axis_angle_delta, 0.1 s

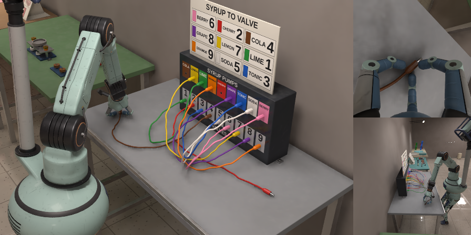R 424 415 13, 29 46 -84, 95 -10 28, 30, tips 0 -23 133, 20 11 132, -20 12 133. Base. Camera -477 -1204 1101, 52 68 -52, 79 -61 0

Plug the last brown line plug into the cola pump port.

position: 0.1 0.1 -0.4; rotation: 0.70 -0.68 0.20 0.1; gripper: 2.9; thumb: 0.0 -0.1 0.0; index: 0.0 0.0 0.0; middle: 0.0 0.0 0.0
